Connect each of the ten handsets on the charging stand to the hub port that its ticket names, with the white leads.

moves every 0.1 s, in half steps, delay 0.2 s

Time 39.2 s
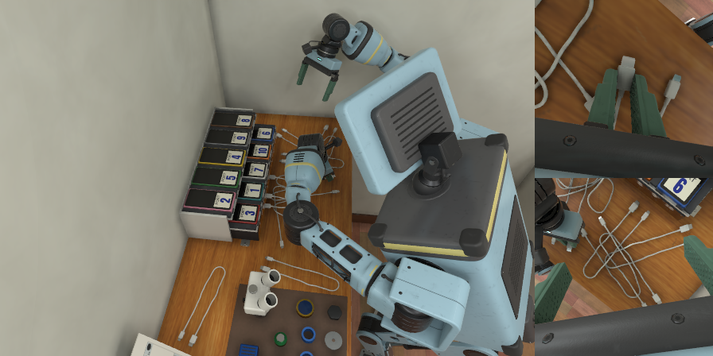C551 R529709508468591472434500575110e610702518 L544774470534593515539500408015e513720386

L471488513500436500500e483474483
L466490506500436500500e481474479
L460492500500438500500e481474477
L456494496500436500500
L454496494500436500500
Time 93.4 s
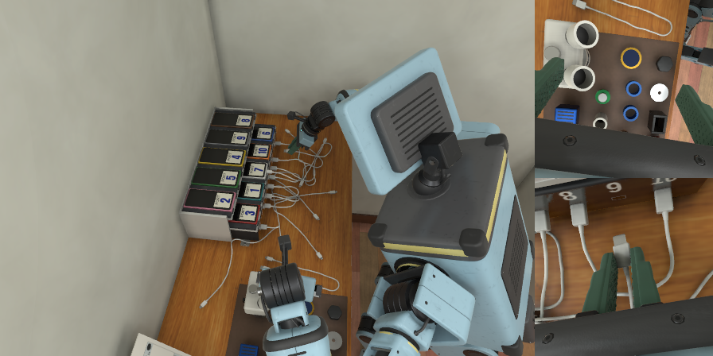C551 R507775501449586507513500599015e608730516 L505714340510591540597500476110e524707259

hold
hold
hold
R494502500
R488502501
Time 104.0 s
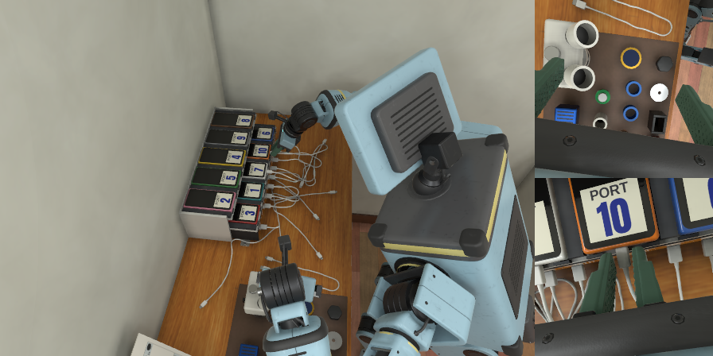C551 R496760488450587506513500599018e594724512 L505714340510591540597500476110e524707259

R556490497500450500500e557494525
R558500497500444498500e559496523
R558500497500444500497e557500519
R558502497500442500500
R556504497500442500500
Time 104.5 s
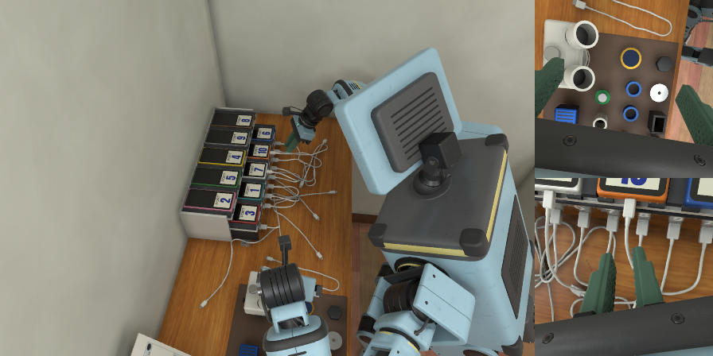C551 R511756487452587486470499595015e609723518 L505714340510591540597500476110e524707259

R550514496500442500500
R542524498500444500500
R532538498500444498500
R526546499500442498500
R520552499500442500500
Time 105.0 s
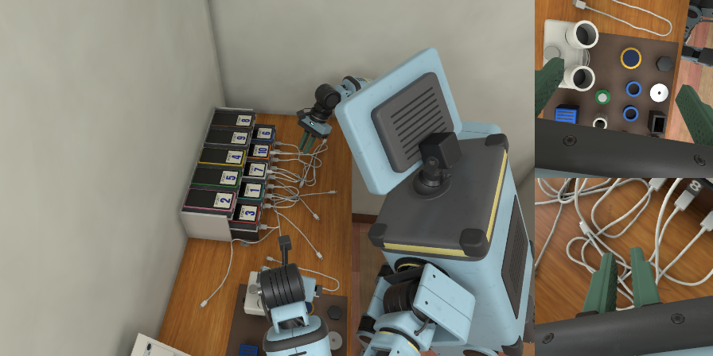C551 R523761486467587463426500567015e616726519 L506714340510591540597500476110e524707259

R516552499500448500500e480516493
R508532498500468500500
R502510500
hold
R500500500502500500500
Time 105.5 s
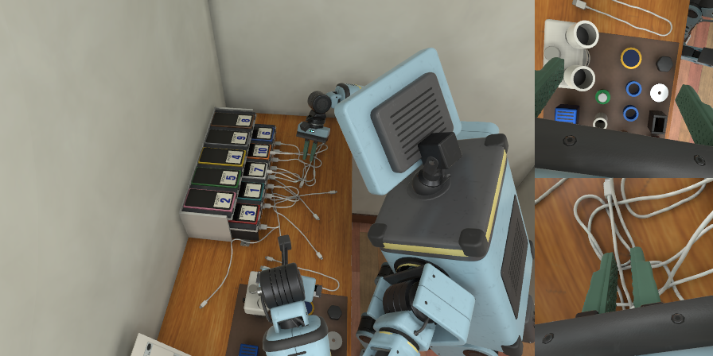C551 R527771486482586453407500536015e613730518 L505714340510591540597500476110e524707259

R500500500
R500502498502500498500
R501510488514500495500
R499516476526502491497
R499522472531502489500
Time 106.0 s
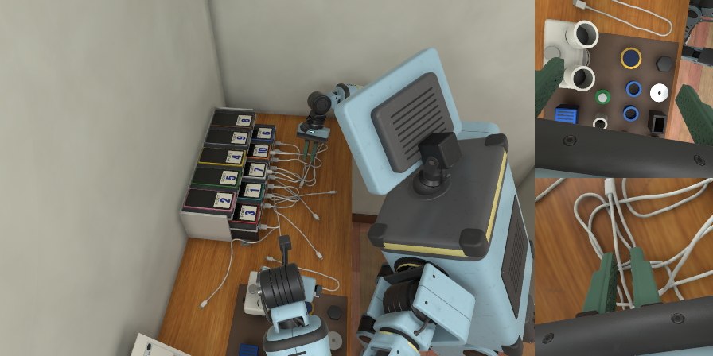C551 R527772485484589457406500535015e612730517 L506714340510591540597500476110e524707259

R499528476529502489500
R501532486518502493500
R500528496508500496500
R500518500
hold
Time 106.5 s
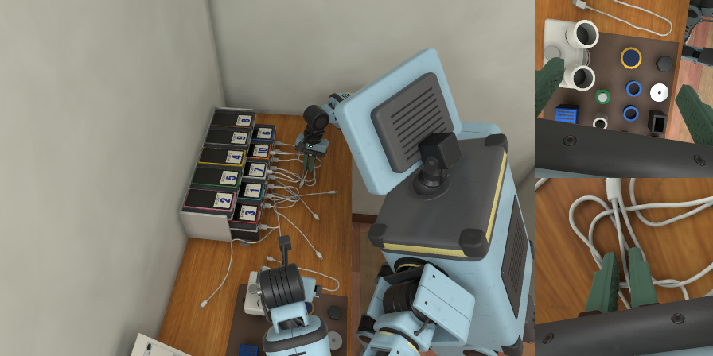C551 R527780480491597476407500537012e605730516 L505714340510591540597500476110e524707259

hold
R500500500500500500488
hold
hold
hold
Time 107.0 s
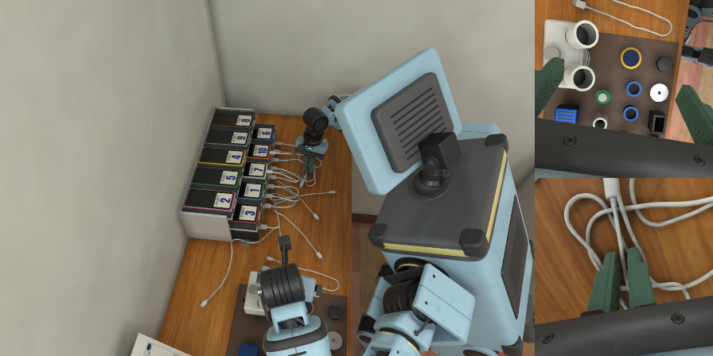C551 R527780480491597477407500537002e605730515 L506714340510591540597500476110e524707259

R502496500498498500500
R508478502498486502500
R518462505496472502500
R532466510496466502500
R543482514496466500500e529486511
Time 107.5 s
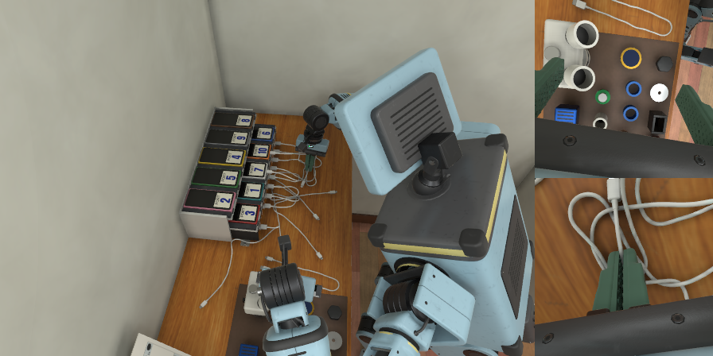C551 R529776480493596474404500526002e606729516 L505714340510591540597500476110e524707259

R553496517494464500500e537490512
R555504519494464500500
R551514516496466500500
R541524514496466500500
R528532509496470498500
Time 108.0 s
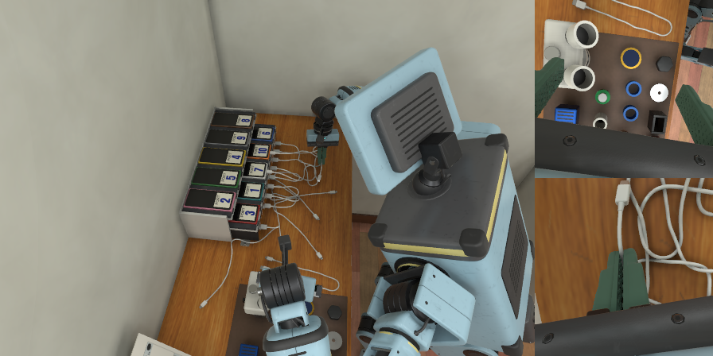C551 R542775485502595468400499493002e616727519 L506714340510591540597500476110e524707259

R518536507496474498511
R508524502
R502508502500496500500
R500500500
R500496500
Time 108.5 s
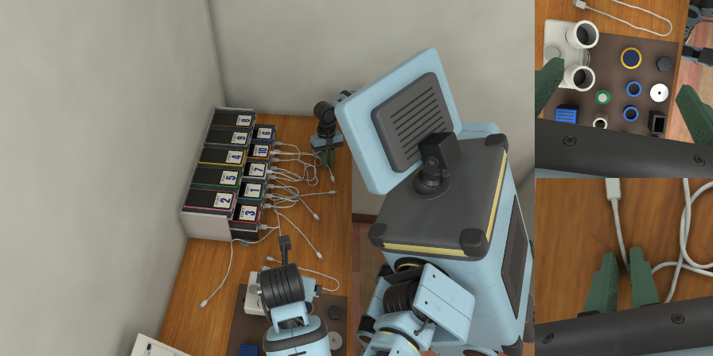C551 R547781486508594467403500475013e617730519 L506714340510591540597500476110e524707259

R500472500
R500448500
R500460500
hold
R500500500
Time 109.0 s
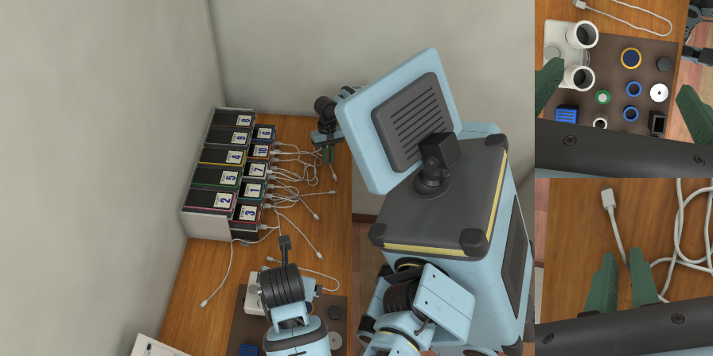C551 R547774486508594467403500475013e617727519 L506714340510591540597500476110e524707259

hold
R498498494500498500500
R492490462496494498500
R486482425494488498503e460496492
R482480409494486498500
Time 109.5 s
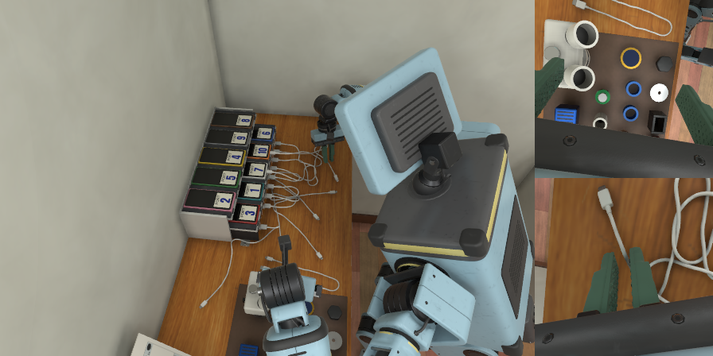C551 R546773483509594466404500473013e615728519 L506714340510591540597500476110e524707259

R482478409492486498500
R482482411492486498500
R480486411492486498503
R476494413492486496500e435506471
R474502415492486496500e432504465
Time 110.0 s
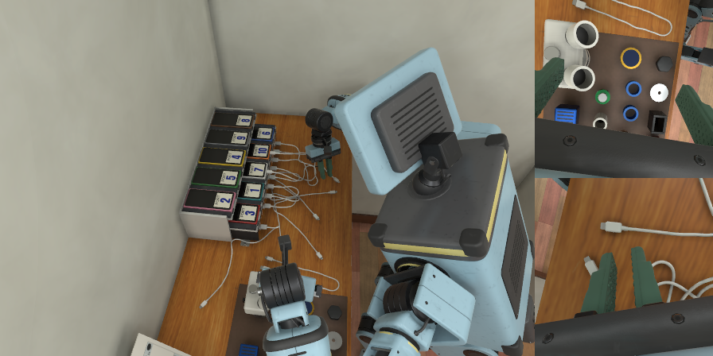C551 R541768458516591462408500461019e599728514 L506714340510591540597500476110e524707259

R472508421492486498500
R472512423492486498503
R472516423494488496500
R471514427494490498500
R482508455496494500500
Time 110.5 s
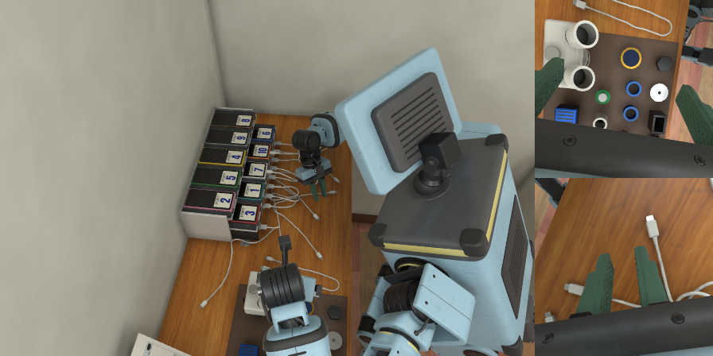C551 R533770436525587458414501449022e581732502 L506714340510591540597500476110e524707259

hold
R500500502500500500500
hold
R500500500
R500502498
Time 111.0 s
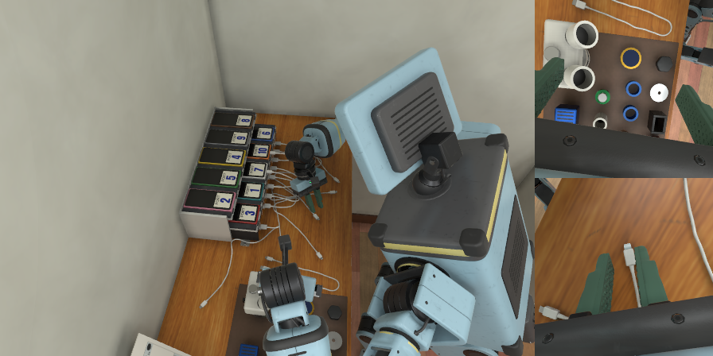C551 R530771430527587458415500447022e577733498 L506714340510591540597500476110e524707259

R498520500
R496536500500502500500
R496538498
R498534498
R500526500e502506500
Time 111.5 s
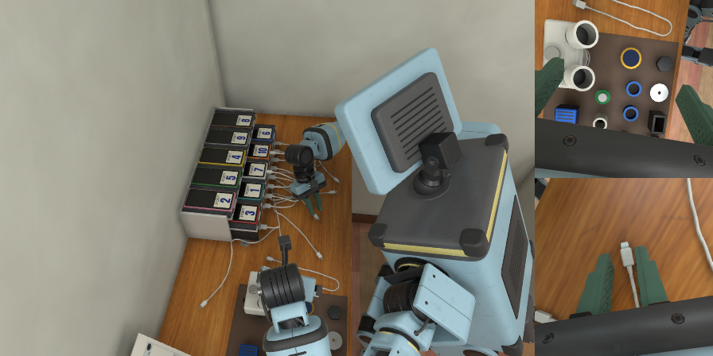C551 R530777430526587458415500447022e578736497 L505714340510591540597500476110e524707259

R500520500
R498512500
R500506500
hold
hold
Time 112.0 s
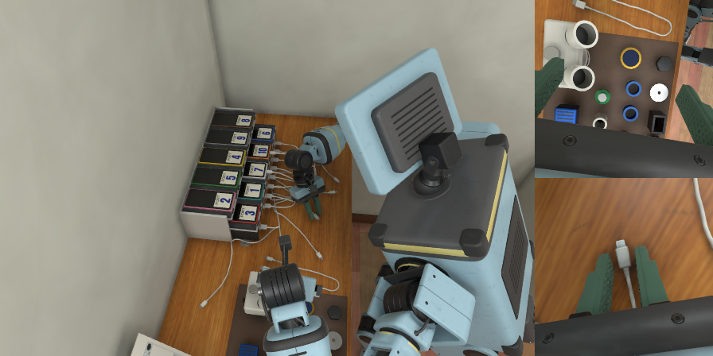C551 R530781430527587458415500447022e578737497 L506714340509591540597500476110e524707259

R500506500500500500478
hold
hold
hold
R502492510500510502500
R509468530500526502500
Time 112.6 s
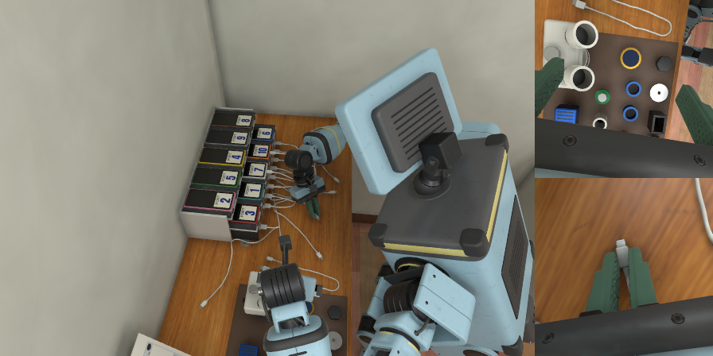C551 R530781430527586458415501447011e578737497 L506714340510591540597500476110e524707259

R518448553500544500500
R523446567500556500500
R520452575498560500500e591472560
R514458579498562498500e592470552
R508466582498562498500
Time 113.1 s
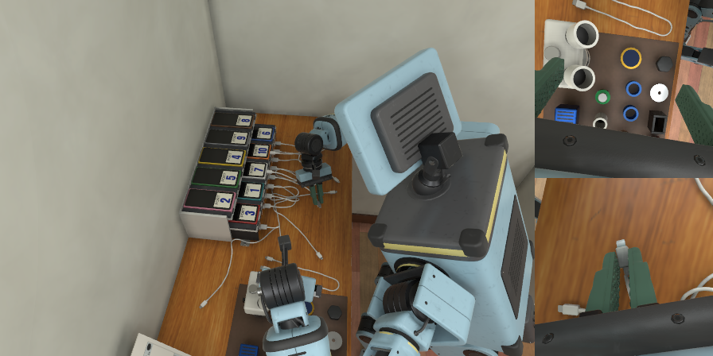C551 R534771442509587451402499481011e596732511 L506714340510591540597500476110e524707259

R502472588500562500500
R496478592500560500500
R492480594500562500500
R489482596500562500500
R488482594500562500500
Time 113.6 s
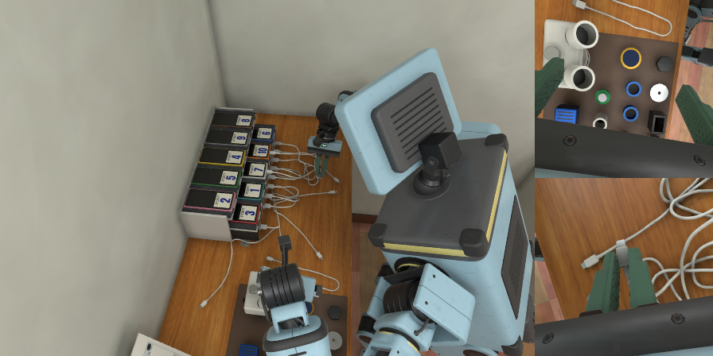C551 R535763466481586453408500538011e618727519 L506714340510591540597500476110e524707259

R482484593500562500500e540480506
R472486591500562500500e528480505
R462488586500562500500
R454492584500562500500
R442496575500562502500
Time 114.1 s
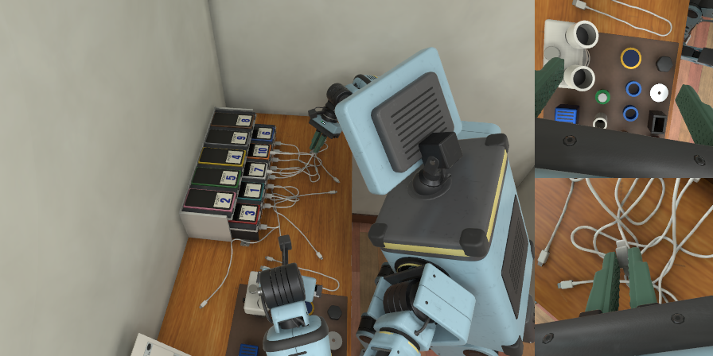C551 R530759492458586472445501583011e627722521 L506714340510591540597500476110e524707259

R437504563500562500500
R430512545502560500500
R423518526502558500500
R427518515502544500500
R442512507502522500500e443500483
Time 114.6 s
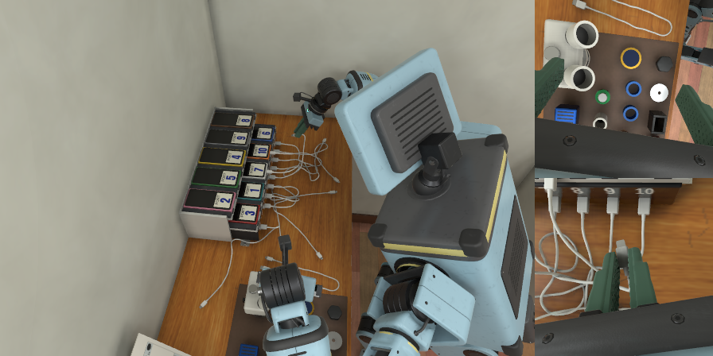C551 R513759509450586499499500600011e613724519 L506714340509591540597500476110e524707259

R464506502e470494491
R486502501e486498495
R498502500500500500500
hold
hold
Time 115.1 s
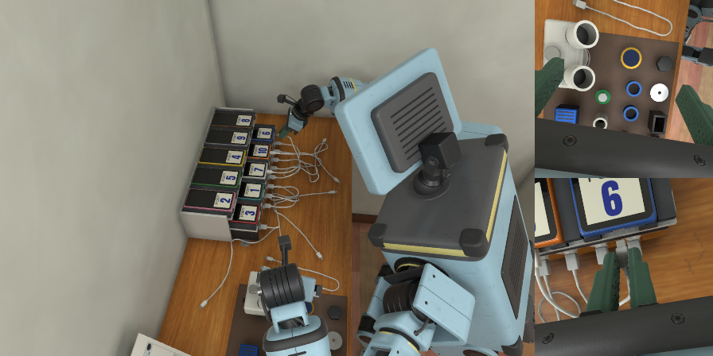C551 R502762510450586508515500599011e605723516 L506714340510591540597500476110e524707259

hold
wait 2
R494500500
R488500501
R486500501
R486498501
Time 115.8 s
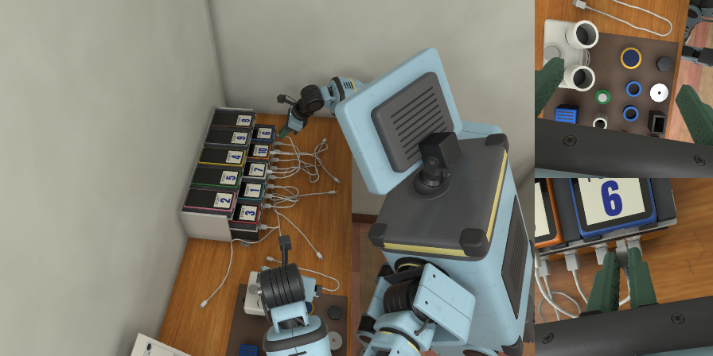C551 R501762510450586508515500599011e604724516 L506714340510591540597500476110e524707259

R484498503
R484500503
R480500503
R478500503
hold
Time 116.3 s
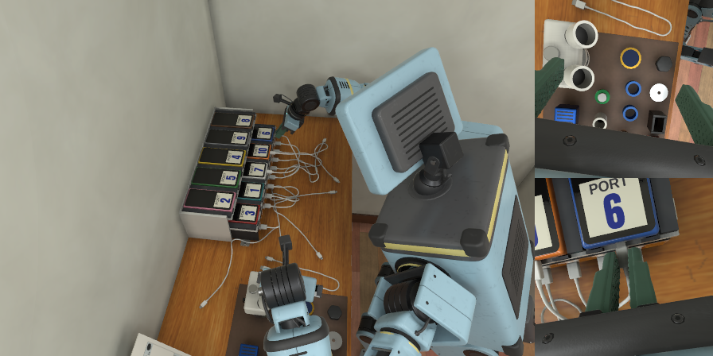C551 R499762511451587507515500599011e601723515 L506714340509591540597500476110e524707259

R486500501
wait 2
R490500500
R496500500500500506510
R496500500500500504507
hold
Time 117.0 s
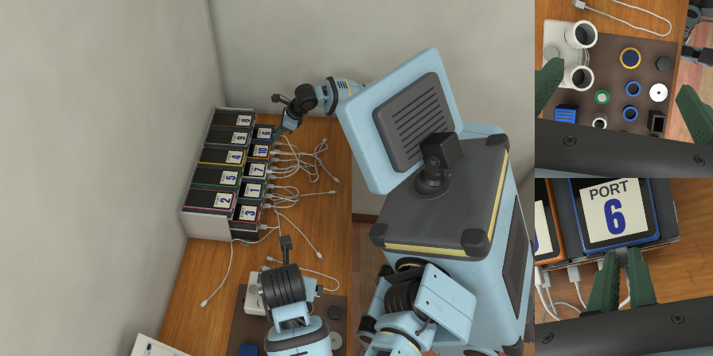C551 R498762511451587508515500599011e600724515 L506714340509591540597500476110e524707259

hold
R504498500500502502500
R522482501500510500500
R544468504500524496500
R558474511498542494500
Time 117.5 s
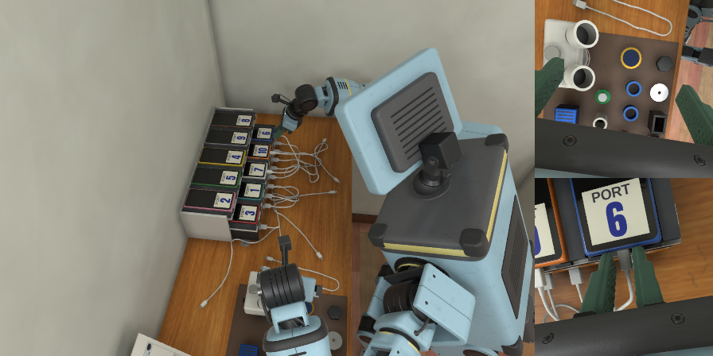C551 R498761511450586508516500599018e602723515 L505714340510591540597500476110e524707259

R563494517496556492500
R565502519494564492500e518490507
R567502519494566492503e518486507
R569500517492566492500
R567500515492564492500
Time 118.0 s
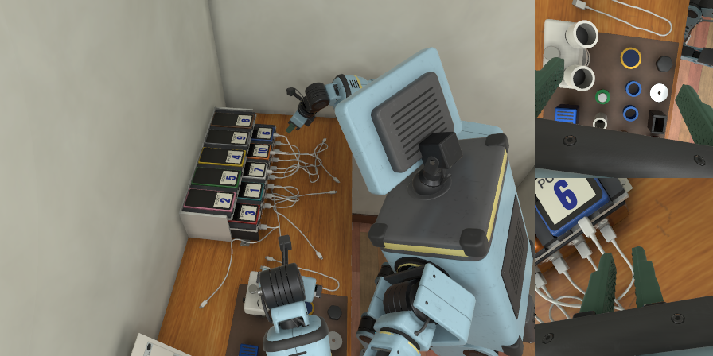C551 R515757515464589526560500580018e609720518 L505714340510591540597500476110e524707259

R567500513490564494500
R565504513490564494500
R561512513490566496500
R556520509490566498500e512504503
R546534508490566498500e512506503
